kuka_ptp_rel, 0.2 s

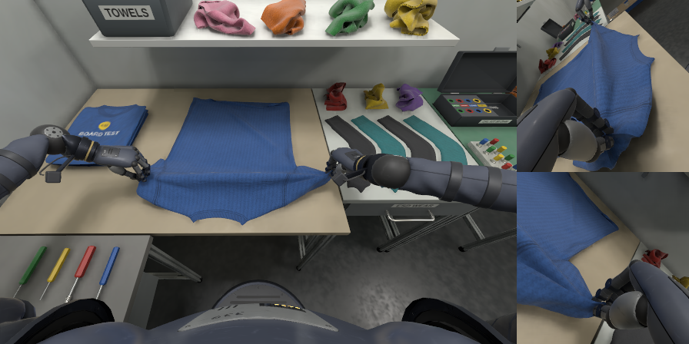R joints 78 68 -105 125 26 -46 71, 491 -235 77, 14 3 -99, 96 24 14, 0, tips 14 42 125, 23 54 127, 3 50 125, -13 47 122, -28 49 109. L joints 42 69 -52 82 122 -70 -84, 479 372 69, 3 -14 -99, -17 98 -14, 0, tips 14 -38 125, 21 -52 126, 3 -53 126, -13 -47 122, -28 -49 109. Torso joints 695. Base. Head 0 54. Camera 123 0 597, 58 0 -81, 0 -100 0

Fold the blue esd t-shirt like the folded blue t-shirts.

R: PTP_REL {A1 1.34, A2 -0.09, A3 -2.28, A4 0.31, A5 -1.29, A6 0.24, A7 1.59}
L: PTP_REL {A1 -0.36, A2 0.30, A3 0.00, A4 0.38, A5 0.18, A6 0.30, A7 -0.13}
SET_torso({t1 -1.3})
